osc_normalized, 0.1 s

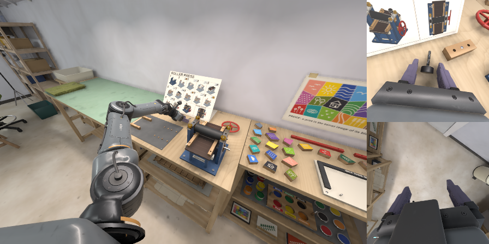R 420 -330 260, 0 0 -100, 0 -100 0, 94. L 288 900 20, 70 26 -66, 35 -94 0, 48. Base. Head 83 36. Camera 171 87 601, 10 80 -59, 99 -12 0

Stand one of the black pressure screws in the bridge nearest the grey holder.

[0.000, 0.000, 0.000, 0.000, 0.000, 0.000, -1.00, 0.002, 0.002, -0.003, 0.000, 0.000, 0.000, -0.03, 0.000, 0.000, 0.000, 0.000, 0.000]
